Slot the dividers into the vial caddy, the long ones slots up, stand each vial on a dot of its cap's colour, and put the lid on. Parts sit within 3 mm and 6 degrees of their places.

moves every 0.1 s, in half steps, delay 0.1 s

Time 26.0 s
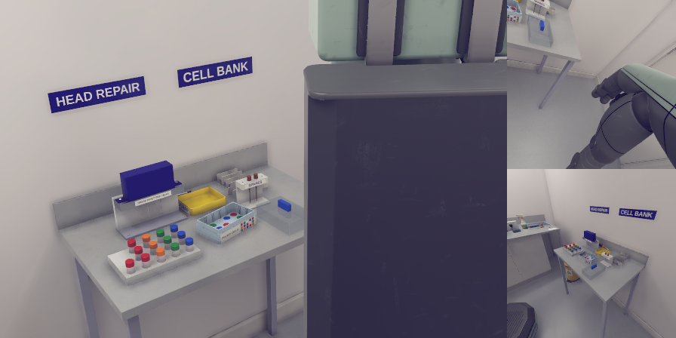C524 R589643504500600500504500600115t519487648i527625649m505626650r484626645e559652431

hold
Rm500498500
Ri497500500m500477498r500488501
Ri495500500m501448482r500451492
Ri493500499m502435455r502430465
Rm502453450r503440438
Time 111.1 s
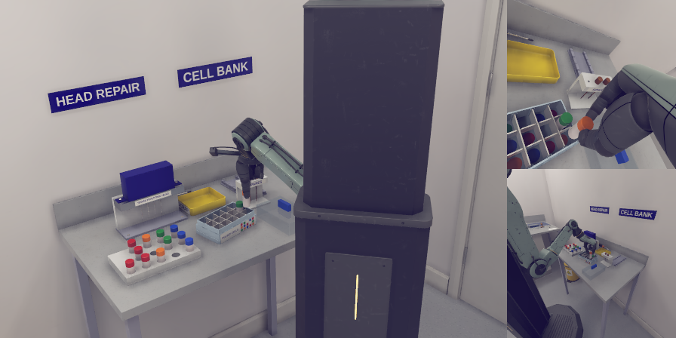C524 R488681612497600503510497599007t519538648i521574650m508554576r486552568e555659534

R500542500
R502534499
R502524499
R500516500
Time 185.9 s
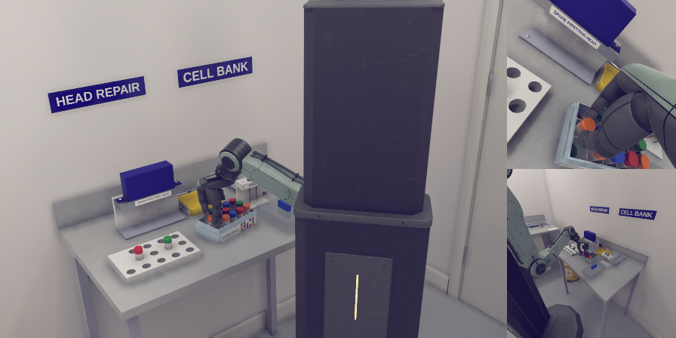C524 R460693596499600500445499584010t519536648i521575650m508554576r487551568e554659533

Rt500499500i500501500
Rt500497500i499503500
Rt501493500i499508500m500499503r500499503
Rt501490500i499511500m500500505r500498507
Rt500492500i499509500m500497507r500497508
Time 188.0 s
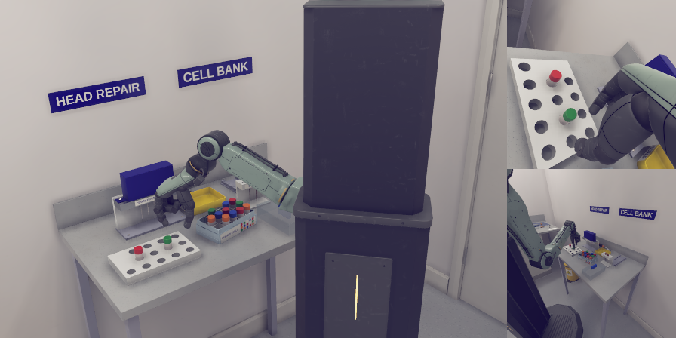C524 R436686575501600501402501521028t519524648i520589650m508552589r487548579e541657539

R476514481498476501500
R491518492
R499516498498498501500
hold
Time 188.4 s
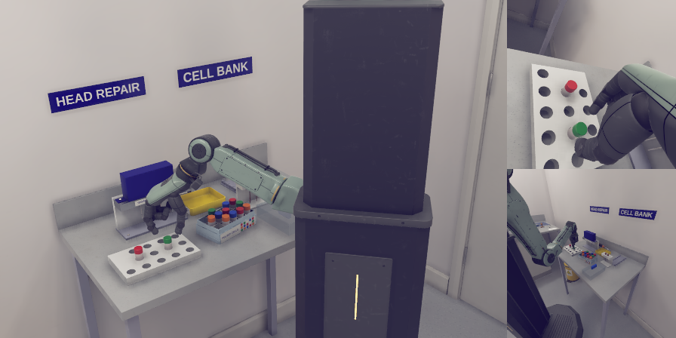C524 R431689572500600500400500506028t519524648i520589650m508552589r487548580e536656541

R500502500
hold
hold
R500510500t500503500i500498500
R500522500t500506500i500494500
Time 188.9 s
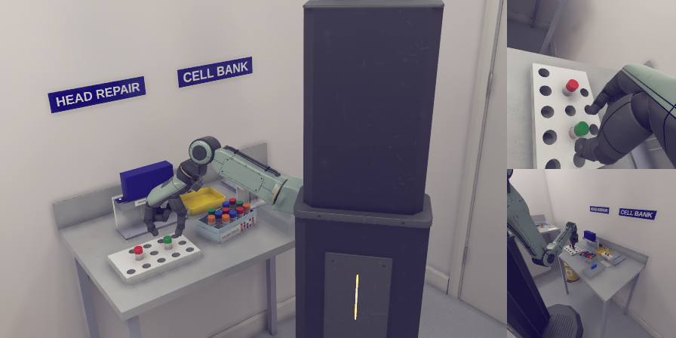C524 R431690572500600500400500506027t519524648i520589650m508552589r487548579e537656541

R500524500t500509500i500491500
R500520500t500511500i501489500
R500512500t500510500i501489500
Rt500501500i500497500
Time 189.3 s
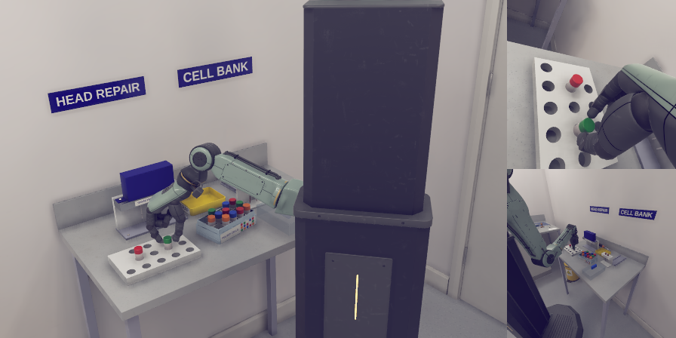C524 R431695572500600500400500506012t519534649i520578650m508552589r487548580e538656540

Rt500498500
Rt500501499i500498499
Rt501507498i501493498m500500497r500500497
R500498500t501510498i502490498m500499496r500500496
R500490500
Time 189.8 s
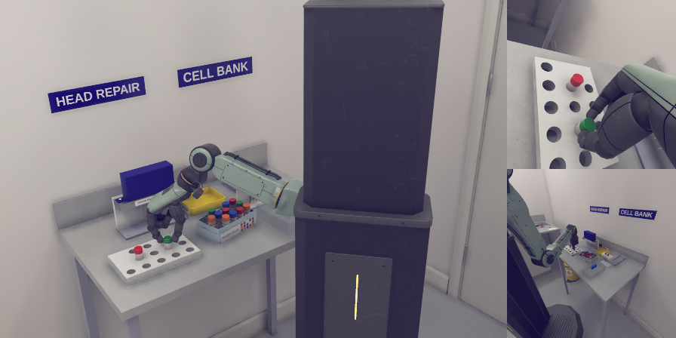C524 R431695572500600500400500506009t520536648i521575649m508552589r487548579e538656540

R500480500i501492498m500500496r500500496
R500460500t501509498i501491498m500500496
R500442500m500500496r500500497
R504434502m500500496r500501497
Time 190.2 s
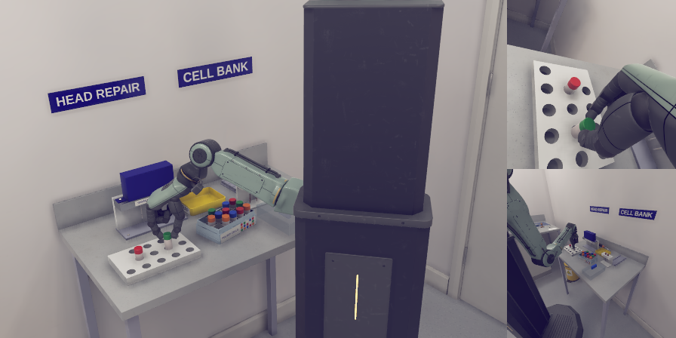C524 R431690572500600500400500506007t520537648i521574650m508552584r487548574e537656541

R514440507
R535458520m500500496r500501497
R559478531500498500500
R583494544m500501497r500501497
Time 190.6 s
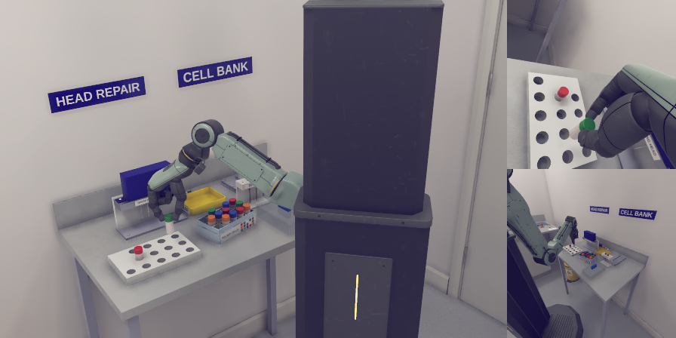C524 R434678574500600500400500506007t520537648i521574650m509552579r487549571e536656542

R598500552499496498500
R601502553
R593502549500498497500i501491497m500501499r500502499
R570500538500498497500
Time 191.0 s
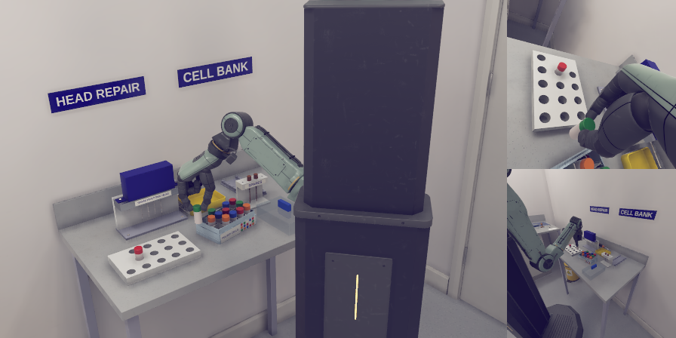C524 R455677584499600500400499503008t520537648i521574650m509553577r487550568e546658541

R545500525
R522502513
R507504505
hold
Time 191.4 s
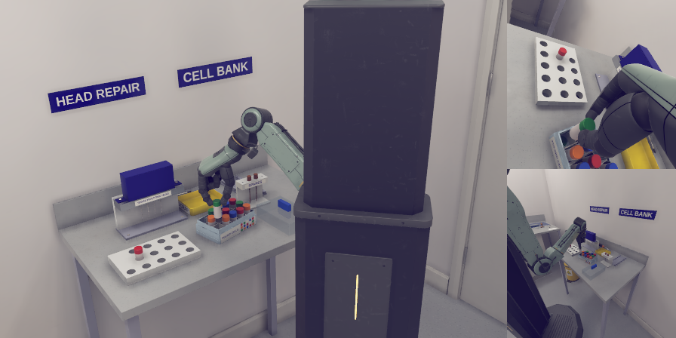C524 R466677590500600500400500503008t520537648i521574650m509554576r487552567e550658540

hold
hold
R500510500500500503500
R500520500501500504500
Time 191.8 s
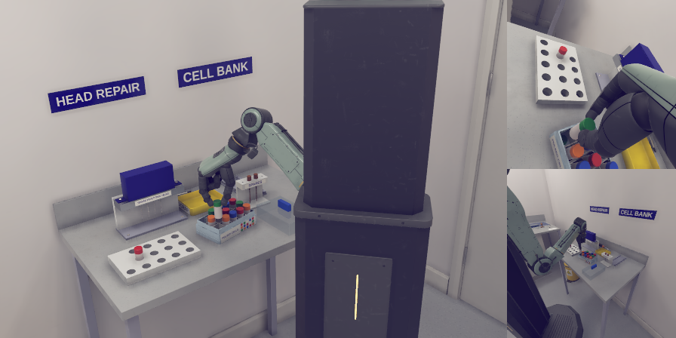C524 R466677590500600500400500503008t520537648i521574650m509554576r487552567e550658540

R500530500
R500540500
R500544500
R500542500
